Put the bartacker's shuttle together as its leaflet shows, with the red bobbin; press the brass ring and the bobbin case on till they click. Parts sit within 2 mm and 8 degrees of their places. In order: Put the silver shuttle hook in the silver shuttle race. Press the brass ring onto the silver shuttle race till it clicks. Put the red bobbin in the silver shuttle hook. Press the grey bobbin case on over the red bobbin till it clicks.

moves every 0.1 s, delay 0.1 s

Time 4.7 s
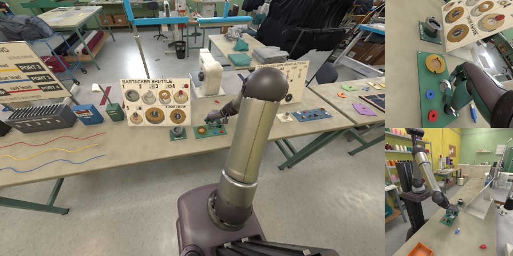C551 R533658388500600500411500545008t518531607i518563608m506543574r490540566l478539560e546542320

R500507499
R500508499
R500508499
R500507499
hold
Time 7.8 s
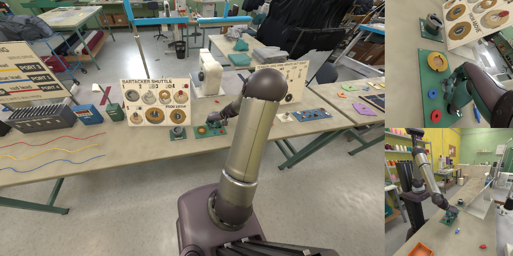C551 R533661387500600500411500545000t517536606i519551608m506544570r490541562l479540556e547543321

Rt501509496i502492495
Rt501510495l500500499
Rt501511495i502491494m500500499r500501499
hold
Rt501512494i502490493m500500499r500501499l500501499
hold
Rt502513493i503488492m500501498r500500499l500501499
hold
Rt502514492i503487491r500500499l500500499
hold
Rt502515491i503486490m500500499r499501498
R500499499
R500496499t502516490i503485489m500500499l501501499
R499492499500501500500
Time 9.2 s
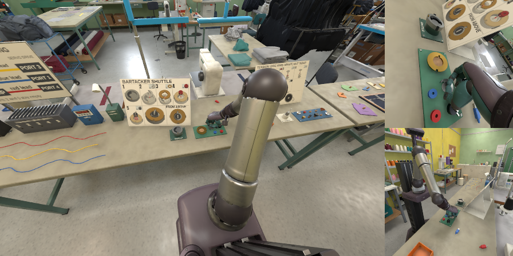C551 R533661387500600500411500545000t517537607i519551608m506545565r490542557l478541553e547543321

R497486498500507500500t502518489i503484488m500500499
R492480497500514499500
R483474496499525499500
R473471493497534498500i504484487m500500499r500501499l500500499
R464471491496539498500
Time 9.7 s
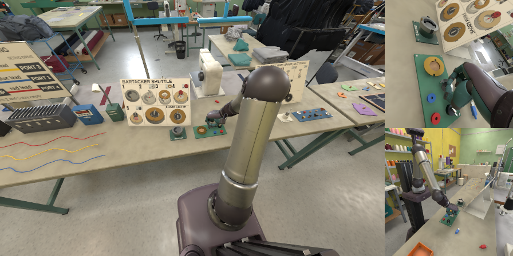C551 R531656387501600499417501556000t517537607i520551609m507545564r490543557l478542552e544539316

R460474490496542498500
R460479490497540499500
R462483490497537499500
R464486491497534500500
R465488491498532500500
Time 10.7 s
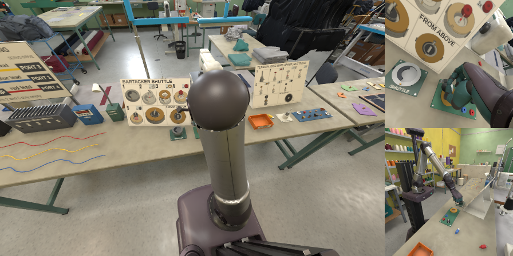C551 R503643380497599489497511599000t517537607i519551609m507545563r490543556l478542551e510531292

R456495489498541502500t503517489i504485488
R453498487498543502500t503518489i504484487
R453501487498544503500
R460504488498544503500
R469507490498543503500
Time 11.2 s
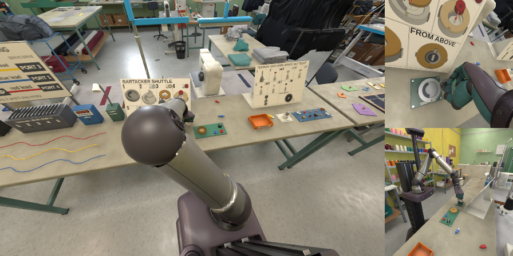C551 R486642375488599489548516586000t517537607i519551609m507545563r490543556l478542551e484541281

R480509493499537503500
R488509495499530503500
R494507497499519502500
Rt502516490i503485489
R500501499t502511493i503489492m500501499l500500499
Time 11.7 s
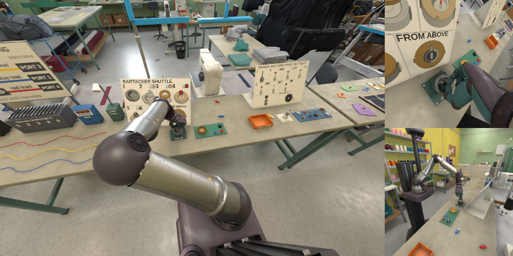C551 R477647376480598495582519554000t517537607i519551609m507545563r490543556l478542551e470554280

Rt501508495i502492494
hold
hold
R502500500498507500500l501500501
R504501500495515500500
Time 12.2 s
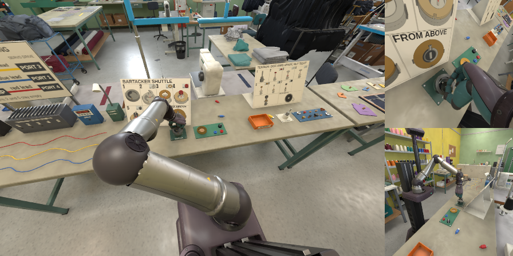C551 R477646373480598495583520551000t518537607i519551608m507546562r490543555l478542550e469553278

R505502501493521500500
R505502500492523500500
R504502500494517500500
hold
hold
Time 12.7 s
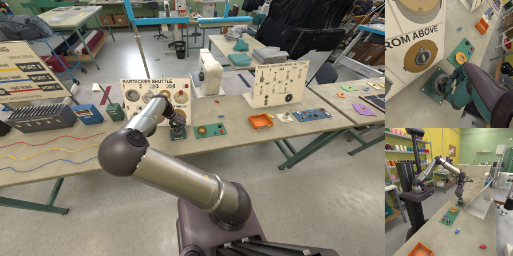C551 R478647373479597492593523529000t518537607i519551608m507546562r490543556l478542551e467558284

hold
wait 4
R502499499
hold
hold
hold
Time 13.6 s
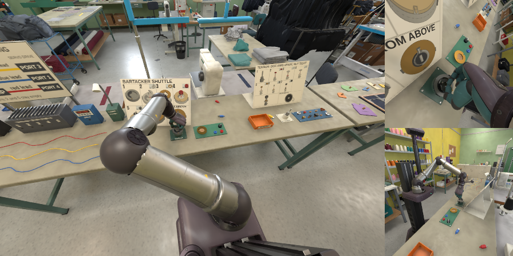C551 R478647373478597492594523526000t518537607i519550608m507546562r490543556l478542551e466558285

R501499499500501500500
R502501499498503499500
R502504499497505498500
R502506499496504497500
R501507500
R502506499499501499500
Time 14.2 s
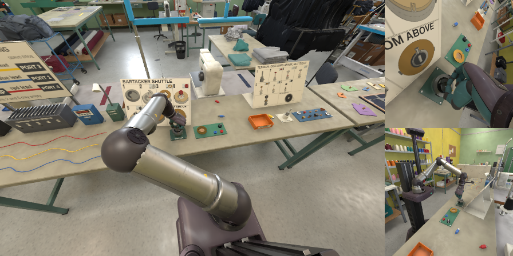C551 R478648373480597490595522522000t518537607i519550608m507546562r490543556l478542551e465560286

R504504500
R506502500500501499500
R506500500501500496500
R504499500502500492500
R501499499503500488500
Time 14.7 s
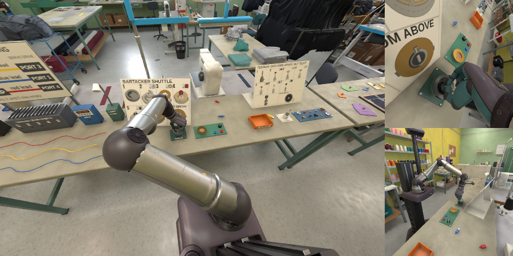C551 R480650373483598489596519521000t518537607i519550608m507546562r490543556l478542551e464562287

R499500499503500487500
R499501499502500487500
R499502499502500489500
R499503499502500491500
R500503499502500493500
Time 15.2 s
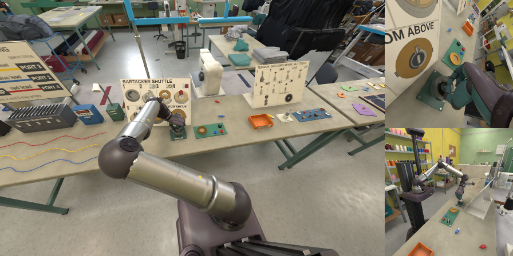C551 R480650373497600492598504521000t518537607i519550608m507546562r490543556l478542551e460568285

R500503499501500495500
R500502499
R500501499500500498500
hold
hold
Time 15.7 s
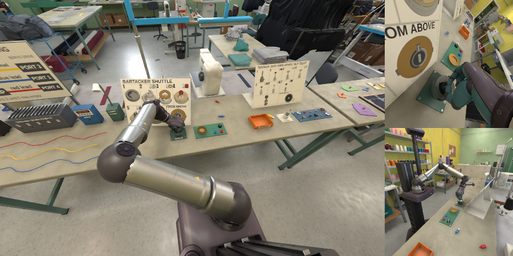C551 R479653376504600494598497521000t518537607i519550608m507546562r490543556l478542551e457574287

hold
Rt500506497i501494496
Rt500502499i500498499
Rt500499500i500501500
Rt500496500i499504501
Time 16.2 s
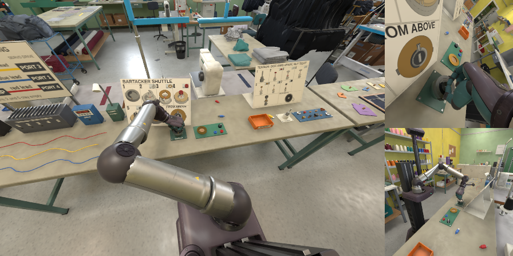C551 R479652373505600494598496521000t517536607i519550608m507546562r490543556l478542551e457572284

Rt500494501i499507500m500500501r500500501
Rt500496500i499510500m500500502r500499502l500499501
Rt500500499i499507499m500499504r500498506l501498505
Rm500498508r500499504l500499504
Rm500499506r500498506l500500504
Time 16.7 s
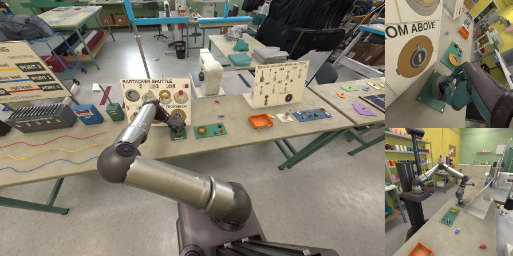C551 R479652373505600494598496521005t517533606i518561608m507545565r490542560l478540554e457572284

R501497499m500500506r500499505l500499504
R502492499501500501500m500500502r500498503
R502482499504500503500i500499500m500500502r500500502l501499503
R502474498506500505500m500500502
R502477498506500505500
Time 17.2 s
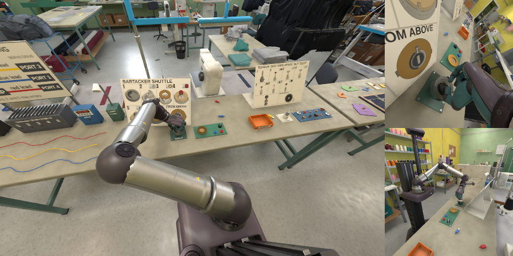C551 R479649376503600497598498521004t517533606i518561608m507544572r490540565l479539559e458571285

hold
Rm500500501
hold
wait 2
Rt500499502i500502502m499500501
Rt501491510i499512512m499501513
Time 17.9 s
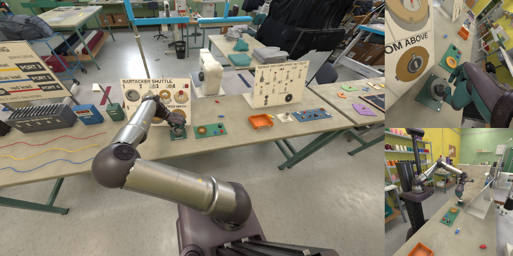C551 R480644373500600500598500521004t517533606i518561608m507544574r490540566l479539560e460566280

Rt501474518i500527517m498511534
Rt499462515i503538513m499541547
Rt500465507i506528505m500553536
Rt497480500m502549516
Rt498492498i504506498m502526501
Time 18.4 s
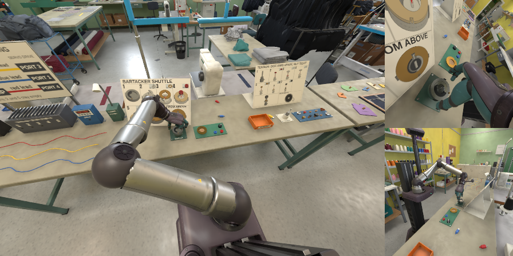C551 R480644373500600500598500521087t517492624i521601626m505587625r490540566l479539560e460566280

Rm501512499
Rt499502501i501501500m500500499
R503497500500496500500t499509501i500492500m500494500e499500496
R505492500500489500500
R511489501500479500500t500505501i500497500m500494501
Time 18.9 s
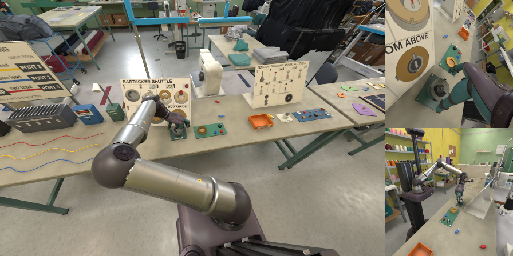C551 R480644373500600500597500523091t515493624i524597626m506600625r490540566l479539560e460566280

R519488502500469500500i500499499m500495500
R527491503500462500500i500499500
R533494504500458500500m500498500
R536498504501457500500t500500499
R537501504501456500500t500502499
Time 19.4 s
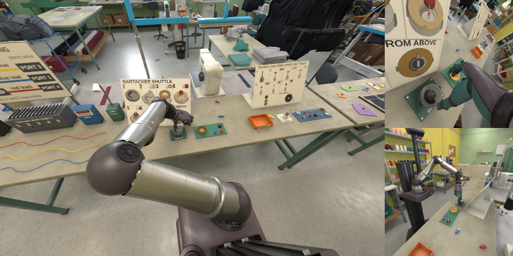C551 R488641375500600499579501562083t515496625i524594626m506594625r490540566l479539560e467556274

R538504504501456500500t500503499
R538506504501456500500t500503501i500498500m500498500
R534507504501460500500t500509501i500495500m500495500r500500498l500500498
R529506503501465500500t500501500i500501500m500501500r500500501l501500500
R524506502501470500500t500498499i500502500m500502500r500500501l500500501
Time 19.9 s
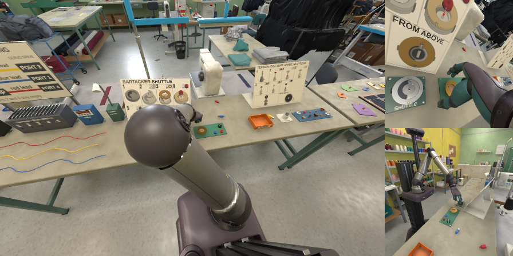C551 R503643377500600499528501596072t515504625i524591626m506591625r490540565l479539559e494535283

R521505502501474500500l500500501e561481523
R518504502501478500500e556487520
R515504502501481501500e551491517
R514504501501484501500e548493516
R513504501501485500500
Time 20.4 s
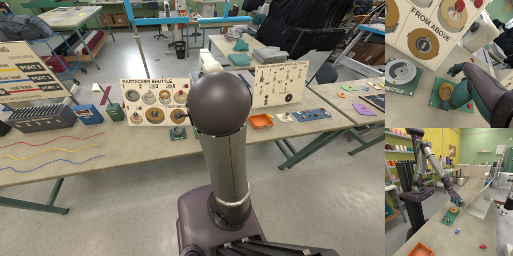C551 R508647381500600499500501600080t515499624i524594626m506594625r490540566l478539560e512531292

R513504501501485500500
R512504501500485500500
R511504501500484501500
R509504501500483501500
R508505501501482501500
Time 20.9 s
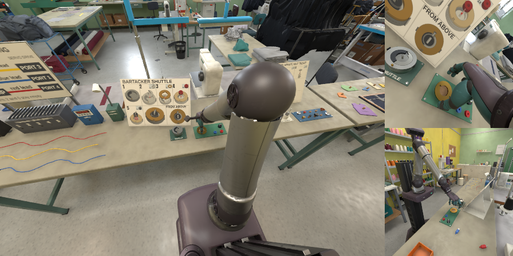C551 R513648378501600499479501598080t515499624i524594626m506594625r490540566l478539560e530529296

R508506501501482501500
R507506501501482501500e548511511
R506508500500481501500e546514512
R505508500500482501500e542515511
R503506500500486500500e532512508
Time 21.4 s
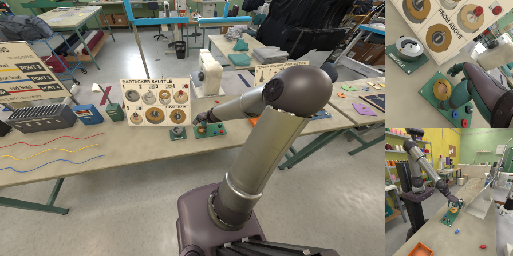C551 R515651379500600500456500590080t515499624i524594626m506594625r490540566l478539560e549532301

Re519507504
hold
hold
hold
hold
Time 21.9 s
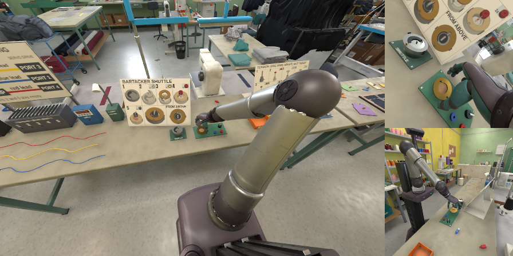C551 R516654382500600500448500585080t515499624i524594626m506594625r490540566l478539560e557537306

R501500499500499501500
R501502499500494501500
R501504499501488500500
R501505499501484500500
R501506499501483500500
R501507499
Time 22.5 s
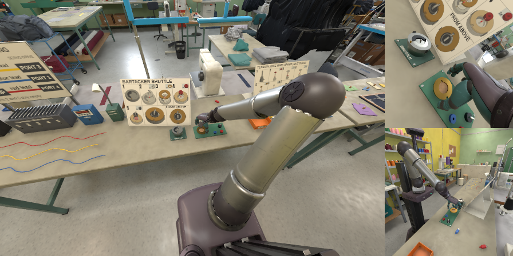C551 R516655382500600500440500580080t515499624i524594626m506594625r490540566l478539560e563540307

R500507499500493500500
R500507499
R500507499
R500508499
R500506499
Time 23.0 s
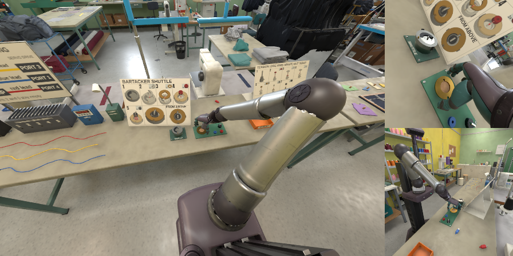C551 R516658382500600500432500573080t515499624i524594626m506594625r490540566l478539560e568543310

hold
hold
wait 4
R499500499
hold
hold
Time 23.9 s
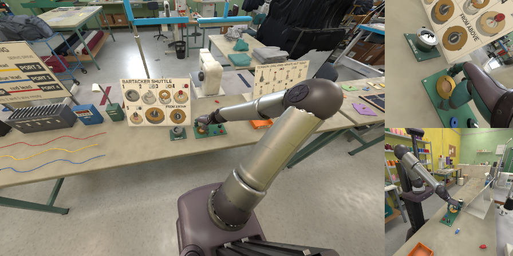C551 R516660382500600500432500573080t515499624i524594626m506594625r490540566l478539560e568544311

hold
R500499499t500502500m500499500
Rt500506500i500496500m500495500
hold
Rt500505500m500495500
Rt500505500i500496500m500495500
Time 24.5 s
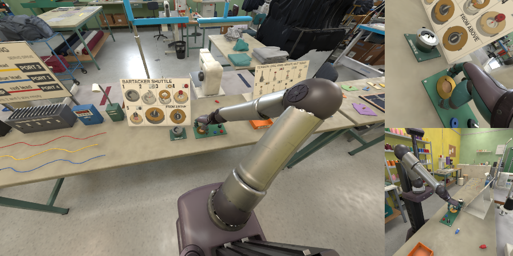C551 R515660382500600500432500573070t515505624i524590626m506589625r490540566l478539560e568544311

Rt500505500m500495500
Rt500505500i500496500m500495500
Rt500499500i500496500m500495500
Ri500496500m500501500
Ri500496500m500501500
Ri500496500
Rt500508500i500498499m500496499r500500499
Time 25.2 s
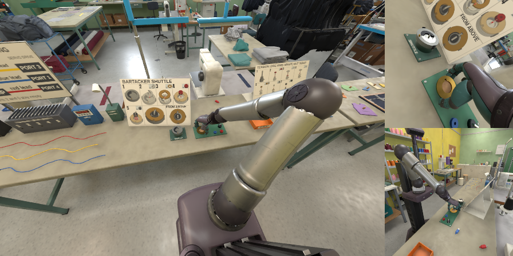C551 R515660382500600500432500573064t515506624i524584626m506585625r490540566l478539560e568544311

Rt501521498i499492499m500490498r500500497l501500498
Rt502532495i499487498m500485497
Rt502533495i499484499m500485497r500500497l501500497
Rt502533494i499482498m500482497r500500497
R500496499r500500497l501500497
R500492499r500500497
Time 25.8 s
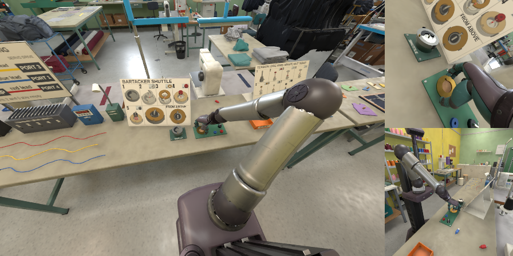C551 R515660382500600500432500573059t515509624i524583625m506583625r490540562l479539556e568544311

R498486499500504500500r500500497l500500498
R495480498500509501500t503534494l500500498
R488476497500515500500r500501497l500501498
R481473496500521500500
R475473496500524499500
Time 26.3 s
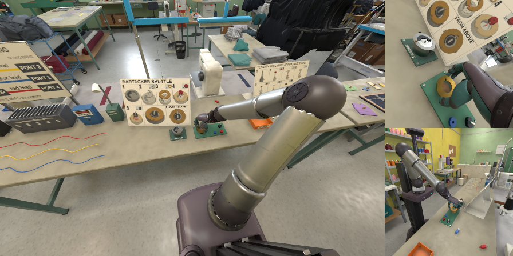C551 R514655381500600500437500578059t515509624i524582625m506583625r490540558l479539553e563540307

R474476496500523500500r499501499l500501499
R477481497501520500500
R480486497501516500500
R482489497501514500500r500502499l500501499
R482490497500513500500
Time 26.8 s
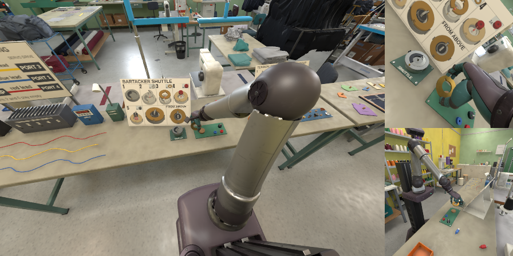C551 R505647380500600500462501592059t515509625i524582625m506583625r490541557l478541552e538531299

R481491497500513500500
R481492497500514500500e458499484
R480493497501514500500
R480494497501514500500
R480495497501514500500
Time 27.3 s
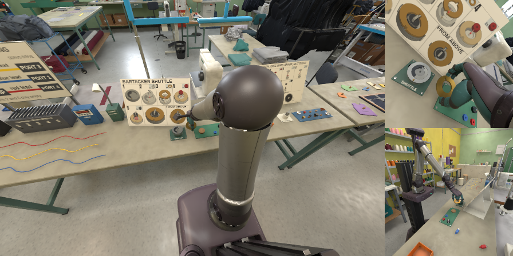C551 R498644379500600499479501598059t515509625i524582625m506583625r490543556l478542551e521530293

R479495497500514500500
R474497496500518500500e452510482
R467500495500522500500e443516479
R463502495501527500500e435523477
R465506495501532499500e432529476
